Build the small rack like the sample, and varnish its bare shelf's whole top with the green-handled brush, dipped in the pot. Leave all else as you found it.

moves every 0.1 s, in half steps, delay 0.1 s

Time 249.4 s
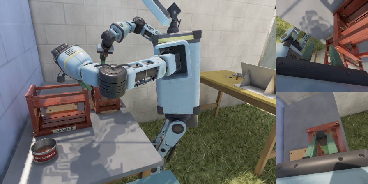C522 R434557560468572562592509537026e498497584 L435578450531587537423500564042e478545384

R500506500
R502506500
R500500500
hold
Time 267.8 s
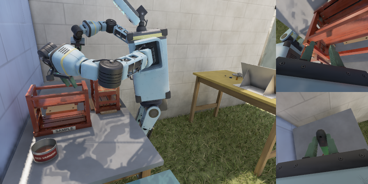C522 R365555627480577560597506524026e437500641 L411578458519588545408500538042e472545408

R480604495464554494500e459572476
R478604495466552498500e465574478
R476600495466554504500e475572484
R474602494465554510500e481572491
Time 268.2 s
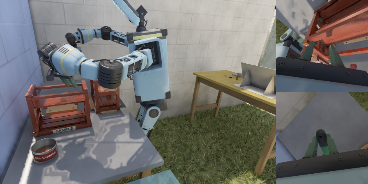C522 R360577625503591541598505482026e428515636 L411577458518588545408500538042e472545408

R472606494467554514500e486570497
R468600494471554520500e494562506
R468600496473554522500e497562510
R466596496472552524500e503560514
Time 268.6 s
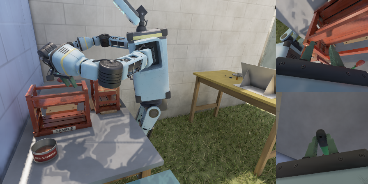C522 R353600624504599516582506443026e425531634 L411578458519587545408500538042e472545409

R464594496472552526500e505558514
R464598496472554526500e507560510
R466596498474550525500e508560506
R474590498481538519500
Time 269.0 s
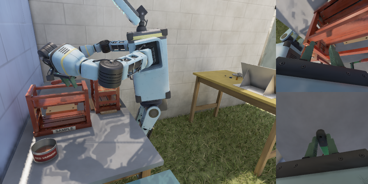C522 R346622623488599497551503414026e425544636 L411578458519588545408500538042e472545408

R482582499487524513500
R490562499494512508500
R498544500
R498520498
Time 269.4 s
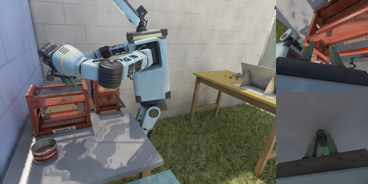C522 R343638623480598491536499407026e426557632 L411578458519587545408500538042e472545408

R500506500
R500500500500500502500
hold
hold
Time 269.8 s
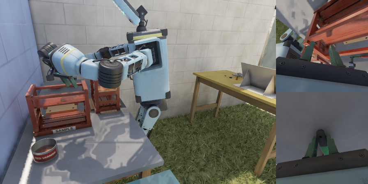C522 R343639622479597491536499407026e426559630 L411578458519587545408500538042e472545408

hold
R498502500
R500506500
R500510500
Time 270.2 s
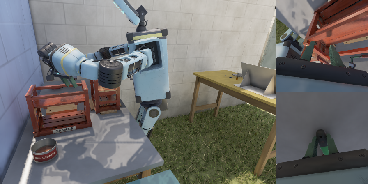C522 R342640622479597491536499407026e426559630 L411578458519587545408500538042e472545408

R500510502
R500510500
R498508500
R500510500
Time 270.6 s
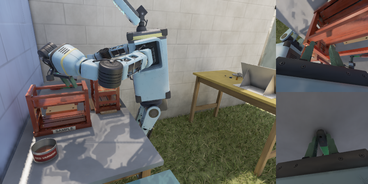C522 R342642622479597491536499407026e426561629 L411578458519587545408500538042e472545409

R502512500
R502512500
R500500500500500500500
hold
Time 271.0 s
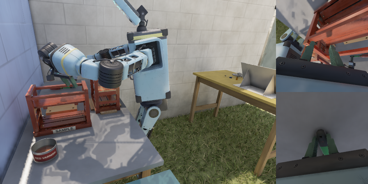C522 R342643622478597491536500407026e426563626 L411578458519587545408500538042e472545409

R500500500
hold
hold
hold
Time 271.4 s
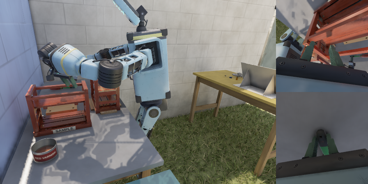C522 R342643622478597491536499407026e426562628 L411578458519587545408500538042e472545409

R502500500502500498524
hold
hold
hold
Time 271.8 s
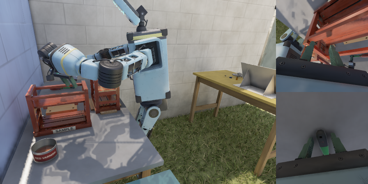C522 R342643622479597492536500407050e426562628 L411578458519587545408500538042e472545408

R498492500
R498466500
R498438500
R500412500
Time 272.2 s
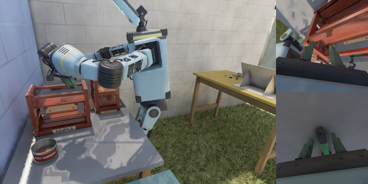C522 R342638622479597492536500407050e426560630 L411578458519587545408500538042e472545408

R504402500
R504394500498500500500e507428543
R504404500e508436531
R504426500
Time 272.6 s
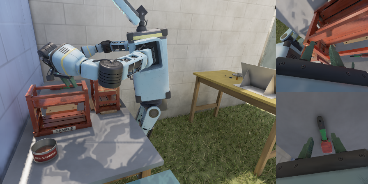C522 R343617623479597491536500407050e428545641 L411578458519587545408500538042e472545409

R504456500
R500478502
R498492500
hold
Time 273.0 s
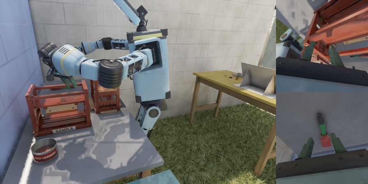C522 R344608623479597491536500407050e429538645 L411578458519587545408500538042e472545409

hold
hold
hold
hold
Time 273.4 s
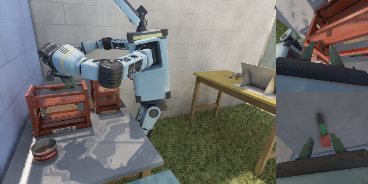C522 R344608623479597491536499407050e429538644 L411578458519587545408500538042e472545409

hold
hold
hold
hold
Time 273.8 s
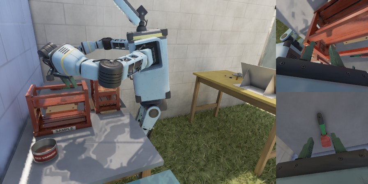C522 R344608623479597491536499407050e429538644 L411578458519587545408500538042e472545409

hold
hold
hold
hold
